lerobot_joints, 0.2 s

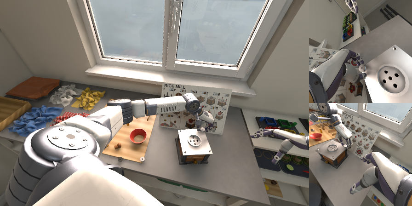R joints 54 21 -39 59 82 -78 -26, 632 -101 223, -35 26 -90, 61 79 0, 96, tips 15 -12 123, 21 106 124, 4 106 125, -13 107 122, -28 104 102. L joints 47 36 -59 80 64 -51 -14, 619 154 129, 0 0 -100, -69 72 0, 31, tips 14 -24 125, 24 -70 126, 7 -70 125, -10 -41 63, -22 -40 56. Torso joints 887. Base. Camera 111 57 753, 53 49 -69, 68 -74 0
{"right_j1.pos": 54.0, "right_j2.pos": 20.7, "right_j3.pos": -38.9, "right_j4.pos": 58.8, "right_j5.pos": 82.0, "right_j6.pos": -78.3, "right_j7.pos": -26.1, "right_grip.pos": 100, "right_thumb_x.pos": 15.0, "right_thumb_y.pos": -12.1, "right_thumb_z.pos": 123.1, "right_index_x.pos": 21.1, "right_index_y.pos": 105.7, "right_index_z.pos": 124.2, "right_middle_x.pos": 4.0, "right_middle_y.pos": 106.4, "right_middle_z.pos": 125.3, "right_ring_x.pos": -12.5, "right_ring_y.pos": 106.7, "right_ring_z.pos": 121.6, "right_little_x.pos": -28.1, "right_little_y.pos": 104.4, "right_little_z.pos": 102.2, "left_j1.pos": 47.4, "left_j2.pos": 35.6, "left_j3.pos": -58.6, "left_j4.pos": 79.8, "left_j5.pos": 64.5, "left_j6.pos": -51.1, "left_j7.pos": -13.6, "left_grip.pos": 32, "left_thumb_x.pos": 14.5, "left_thumb_y.pos": -24.0, "left_thumb_z.pos": 124.6, "left_index_x.pos": 24.2, "left_index_y.pos": -69.8, "left_index_z.pos": 125.7, "left_middle_x.pos": 6.7, "left_middle_y.pos": -70.1, "left_middle_z.pos": 125.4, "left_ring_x.pos": -9.8, "left_ring_y.pos": -40.7, "left_ring_z.pos": 63.4, "left_little_x.pos": -22.0, "left_little_y.pos": -39.8, "left_little_z.pos": 56.5, "t1.pos": 887.4, "forward.pos": 0.0, "left.pos": 0.0, "turn_left.pos": 0.0}

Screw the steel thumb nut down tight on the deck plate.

{"right_j1.pos": 54.0, "right_j2.pos": 20.8, "right_j3.pos": -38.9, "right_j4.pos": 58.8, "right_j5.pos": 81.9, "right_j6.pos": -78.3, "right_j7.pos": -26.0, "right_grip.pos": 100, "right_thumb_x.pos": 14.9, "right_thumb_y.pos": -12.0, "right_thumb_z.pos": 123.1, "right_index_x.pos": 21.1, "right_index_y.pos": 105.6, "right_index_z.pos": 124.3, "right_middle_x.pos": 3.9, "right_middle_y.pos": 106.3, "right_middle_z.pos": 125.3, "right_ring_x.pos": -12.6, "right_ring_y.pos": 106.7, "right_ring_z.pos": 121.6, "right_little_x.pos": -28.2, "right_little_y.pos": 104.3, "right_little_z.pos": 102.2, "left_j1.pos": 41.4, "left_j2.pos": 33.3, "left_j3.pos": -53.3, "left_j4.pos": 87.1, "left_j5.pos": 37.8, "left_j6.pos": -57.2, "left_j7.pos": 22.1, "left_grip.pos": 32, "left_thumb_x.pos": 14.3, "left_thumb_y.pos": -24.4, "left_thumb_z.pos": 124.5, "left_index_x.pos": 24.3, "left_index_y.pos": -69.7, "left_index_z.pos": 125.7, "left_middle_x.pos": 6.8, "left_middle_y.pos": -69.8, "left_middle_z.pos": 125.4, "left_ring_x.pos": -9.8, "left_ring_y.pos": -40.6, "left_ring_z.pos": 64.8, "left_little_x.pos": -21.6, "left_little_y.pos": -39.8, "left_little_z.pos": 58.1, "t1.pos": 887.7, "forward.pos": 0.1, "left.pos": -0.1, "turn_left.pos": 0.0}
